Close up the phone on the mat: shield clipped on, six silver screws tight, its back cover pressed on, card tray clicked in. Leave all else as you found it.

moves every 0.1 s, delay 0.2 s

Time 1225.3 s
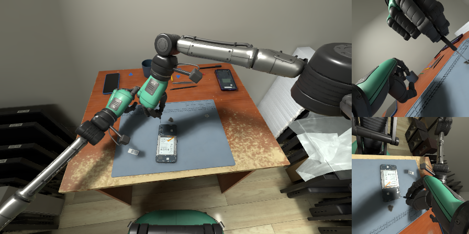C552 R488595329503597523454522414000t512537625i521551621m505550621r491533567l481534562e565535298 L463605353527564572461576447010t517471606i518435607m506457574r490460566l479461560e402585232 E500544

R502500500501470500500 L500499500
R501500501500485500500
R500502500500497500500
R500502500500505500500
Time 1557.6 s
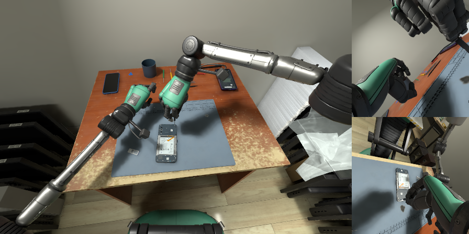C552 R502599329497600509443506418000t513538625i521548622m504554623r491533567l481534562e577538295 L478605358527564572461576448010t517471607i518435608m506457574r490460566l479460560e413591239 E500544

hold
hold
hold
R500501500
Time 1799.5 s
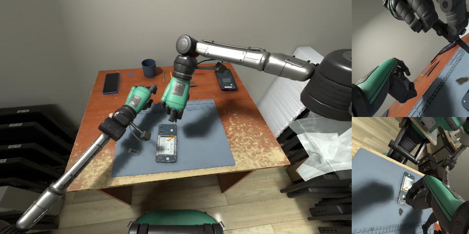C552 R504599327493599509471506405000t513538625i521548622m504554623r491533567l481534562e573536296 L479605356527564572461576448011t517471607i518435608m506457574r490460566l479460560e414592237 E500544

R501499500500501500500
hold
R500500500
hold
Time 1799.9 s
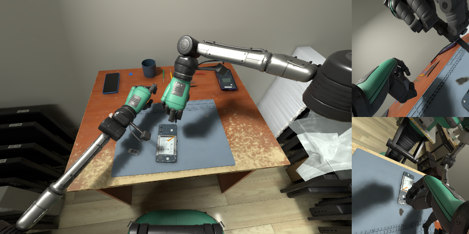C552 R504599327493599509468506406000t513538625i521548622m504554623r491533567l481534562e574537296 L479605356527564572461576448011t517471607i518435608m506457574r490460566l479460560e413592237 E500544

hold
R500499500500502500500
R500499500500504500500
hold
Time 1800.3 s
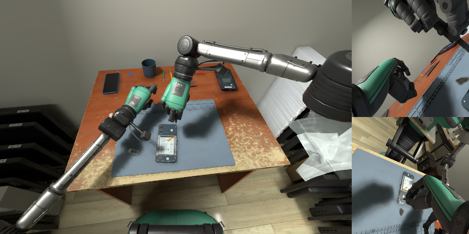C552 R504599327493599509467506406000t513538625i521548622m504554623r491533567l481534562e574537296 L479605356527564572461576448011t517471607i518435608m506457574r490460566l479460560e414592237 E500544

hold
hold
R500500499500502500500
R500500499500504500500
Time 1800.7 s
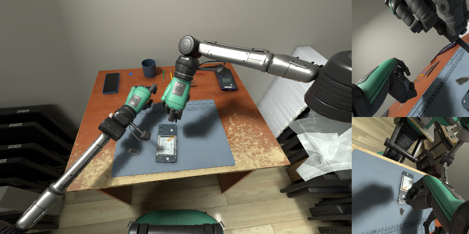C552 R504599327493599509464506407000t513538625i521548622m504554623r491533567l481534562e575537296 L479605356527564572461576448011t517471607i518435608m506457574r490460566l479460560e413592237 E500544

hold
hold
R500500500500502500500
R500500500500504500500
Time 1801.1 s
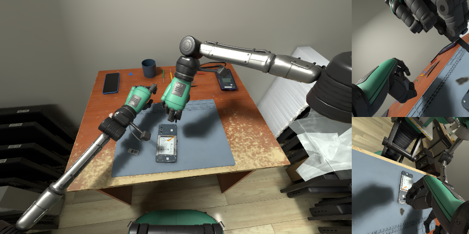C552 R504599327494599510461506408000t513538625i521548622m504554623r491533567l481534562e576537295 L479605356527564572461576448011t517471607i518435608m506457574r490460566l479460560e413592237 E500544

R500499500
hold
hold
hold
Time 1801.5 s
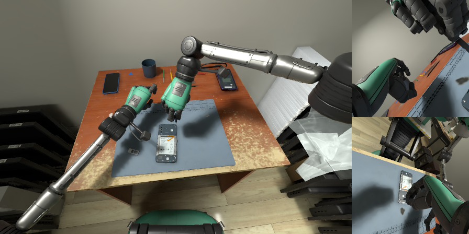C552 R504599327494599510458506410000t513538625i521548622m504554623r491533567l481534562e576537295 L479605356527564572461576448011t517471607i518435608m506457574r490460566l479460560e414592237 E500544

R500500500500502500500
R500500499500503500500
R500500499500503500500
hold
hold
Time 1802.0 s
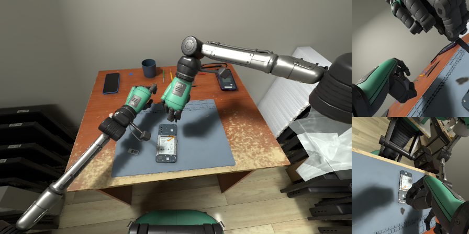C552 R504599327494599510455506411000t513538625i521548622m504554623r491533567l481534562e577537295 L479605356527564572461576448011t517471607i518435608m506457574r490460566l479460560e414592237 E500544

R500500500500502500500
R500500500500504500500
hold
hold
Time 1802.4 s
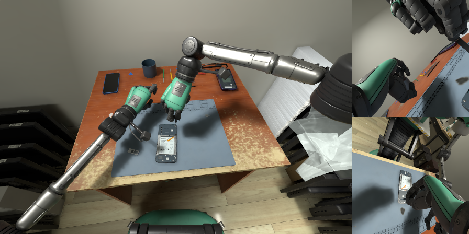C552 R504599327495599510453506412000t513538625i521548622m504554623r491533567l481534562e578537295 L479605356527564572461576448011t517471607i518435608m506457574r490460566l479460560e414592237 E500544

hold
hold
hold
hold
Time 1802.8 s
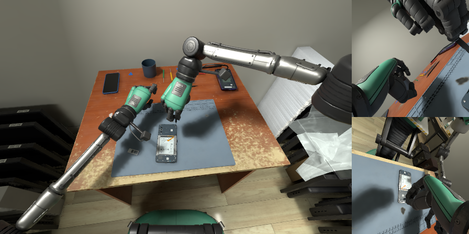C552 R504599327495599510452506413000t513538625i521548622m504554623r491533567l481534562e578537294 L479605356527564572461576448011t517471607i518435608m506457574r490460566l479460560e413592237 E500544

hold
R500501500e500496500
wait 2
R500501499500504500500
R500501499500508500500
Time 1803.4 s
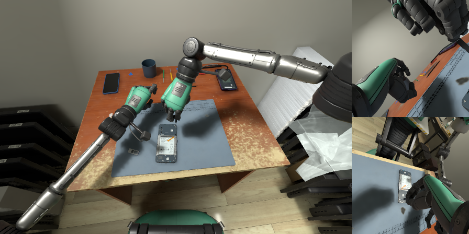C552 R504599327495599510452506413000t513538625i521548622m504554623r491533567l481534562e578536295 L479605356527564572461576448011t517471607i518435608m506457574r490460566l479460560e414592237 E500544

R500500499500511500500
R500500499500513500500
R499501499500515500500
R499501499499516500500
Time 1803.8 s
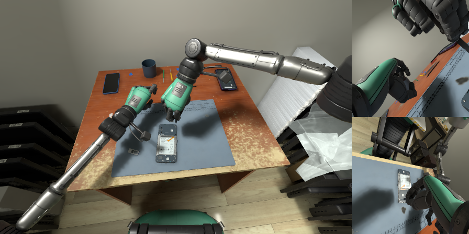C552 R504599327496599511442507419000t513538625i521548622m504554623r491533567l481534562e581537294 L479605356527564572461576448011t517471607i518435608m506457574r490460566l479460560e414592237 E500544

R499500499499516500500
R499500499500515500500
R499500500500513500500
R499500500500510500500e506495498
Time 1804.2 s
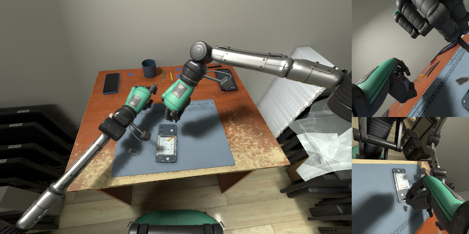C552 R503599326498599511426506433000t513538625i521548622m504554623r491533567l481534562e586537292 L479605357527564572461576448011t517471607i518435608m506457574r490460566l479460560e414592237 E500544

R499501500500506500500
hold
hold
hold
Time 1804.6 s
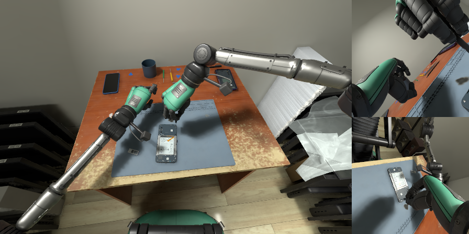C552 R503599326500599511418506443000t513538625i521548622m504554623r491533567l481534562e587535291 L479605356527564572461576448011t517471607i518435608m506457574r490460566l479460560e414592237 E500544

R500500500500504500500
R500500499500509500500
R500500499500515500500
R499501499500518500500
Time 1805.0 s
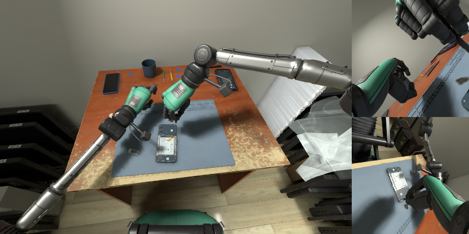C552 R503599326501599511415506448000t513538625i521548622m504554623r491533567l481534562e589535291 L479605357527564572461576448011t517471607i518435608m506457574r490460566l479460560e414592237 E500544

R499501500499519500500
R499500500499519500500
R499500500500519499500
R498501500500519499500e507490497
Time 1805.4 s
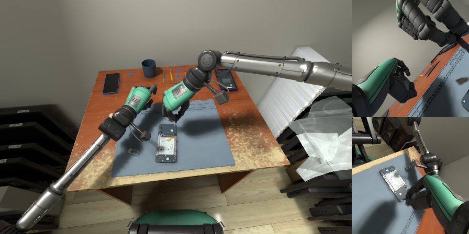C552 R503599326503599510405506471000t513538625i521548622m504554623r491533567l481534562e592534289 L479605357527564572461576448011t517471607i518435608m506457574r490460566l479460560e414592237 E500544

R498501500500519500500
R498500500500519500500
R499500500500519500500
R499500501500519500500
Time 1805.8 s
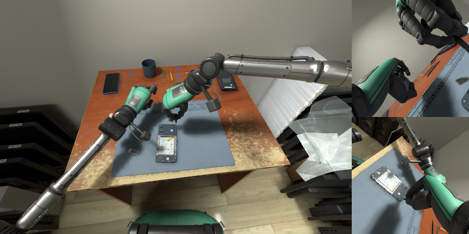C552 R502599326507599508400507497000t513538625i521548622m504554623r491533567l481534562e595530288 L479605356527564572461576448011t517471607i518435608m506457574r490460566l479460560e414592237 E500544

R499501500500517500500
R499501500500513500500e500492500
R500500500500507500500
hold
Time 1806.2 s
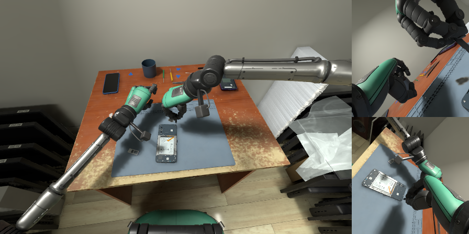C552 R502599326508599507402507520000t513538625i521548622m504554623r491533567l481534562e596528287 L479605356527564572461576448011t517471607i518435608m506457574r490460566l479460560e414592237 E500544

R500501500
hold
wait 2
R500500500500505500500
R499500500499510500500
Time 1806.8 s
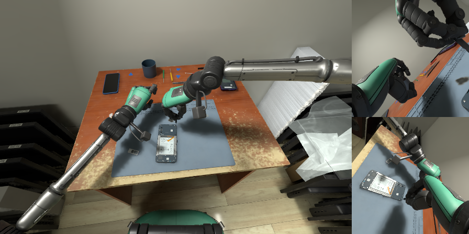C552 R502599326509599507403507522000t513538625i521548622m504554623r491533567l481534562e595527287 L479605357527564572461576448011t517471607i518435608m506457574r490460566l479460560e414592237 E500544

R499501500500515500500
R499501500500517500500
R499500501500519500500
R499500501500519500500
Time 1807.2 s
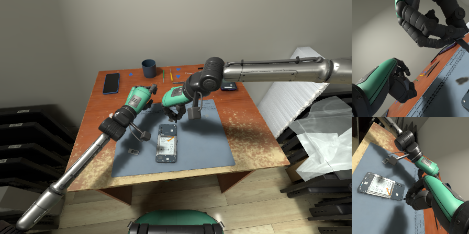C552 R501599326509599505407507536000t513538625i521548622m504554623r491533567l481534562e595526287 L479605357527564572461576448011t517471607i518435608m506457574r490460566l479460560e414592237 E500544

R499500501500519499500
R499501501500519499500e494499504
R499501501499520500500
R499501501499520500500
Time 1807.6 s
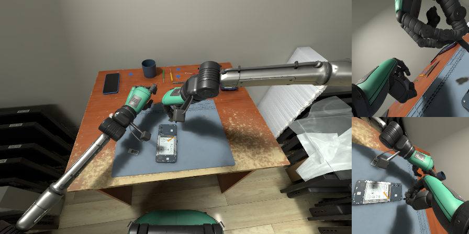C552 R501599326511599502420508559000t513538625i521548622m504554623r491533567l481534562e594526288 L479605357527564572461576448011t517471607i518435608m506457574r490460566l479460560e414592237 E500544

R499500501500520500500
R499501501500519500500
R500501500500516500500
R500501500500512499500
